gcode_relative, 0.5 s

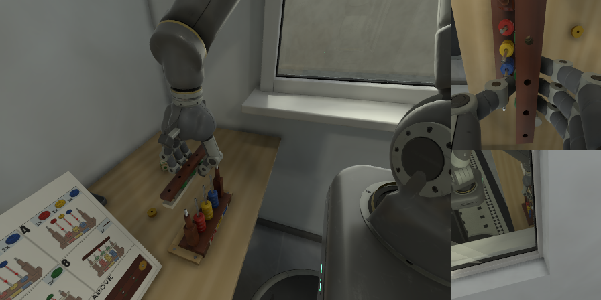R 462 -81 184, 7 0 -100, 100 5 7, 19, tips 0 -23 175, 30 19 178, 0 20 178, -30 20 178. Base. Camera 216 230 511, 36 -72 -59, -91 -42 -5

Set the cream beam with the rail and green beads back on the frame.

G91 G1 X-6.2 Y-0.3 Z-0.3 A0.0 B0.0 C0.0 S4.7
